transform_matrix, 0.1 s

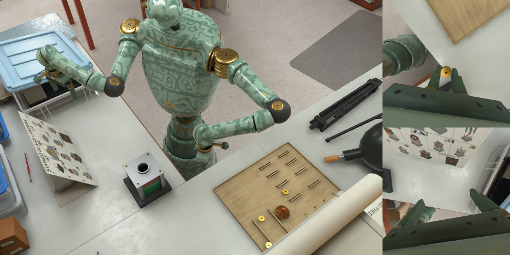R 408 -398 1122, 0 0 -100, 0 -100 0, 110. L 350 305 963, 0 1 -100, 96 27 0, 25. Base. Camera 1028 661 2142, -54 -33 -77, -50 87 -2
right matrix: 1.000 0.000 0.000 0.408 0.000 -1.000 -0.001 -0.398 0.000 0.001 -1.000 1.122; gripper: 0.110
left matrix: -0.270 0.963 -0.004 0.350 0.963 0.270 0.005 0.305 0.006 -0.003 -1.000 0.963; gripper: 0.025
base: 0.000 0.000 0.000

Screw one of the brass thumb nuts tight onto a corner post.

right matrix: 1.000 0.000 0.000 0.408 0.000 -1.000 0.000 -0.398 0.000 0.000 -1.000 1.122
left matrix: -0.369 0.929 -0.005 0.389 0.929 0.369 0.004 0.253 0.006 -0.003 -1.000 0.983; gripper: 0.000
